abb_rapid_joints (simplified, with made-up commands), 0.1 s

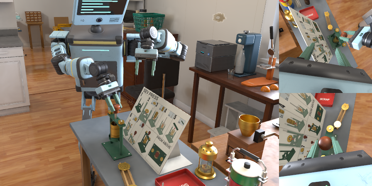R joints 105 -10 -72 45 -112 64 4, 658 151 239, 37 42 -83, 76 -65 0, 40. L joints 115 56 -66 106 -101 90 36, 564 291 387, 51 -10 -85, -20 -98 -1, 70. Torso joints 437. Base. Camera 1843 210 765, -93 4 -35, 4 100 2
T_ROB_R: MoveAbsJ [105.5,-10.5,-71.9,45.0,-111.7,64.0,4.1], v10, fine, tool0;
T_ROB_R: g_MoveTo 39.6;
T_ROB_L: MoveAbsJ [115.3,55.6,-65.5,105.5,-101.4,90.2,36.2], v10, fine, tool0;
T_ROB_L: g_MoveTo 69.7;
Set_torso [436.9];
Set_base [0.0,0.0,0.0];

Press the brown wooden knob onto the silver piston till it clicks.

T_ROB_R: MoveAbsJ [105.0,-10.4,-72.1,45.0,-111.9,63.6,4.1], v40, fine, tool0;
T_ROB_R: g_MoveTo 29.8;
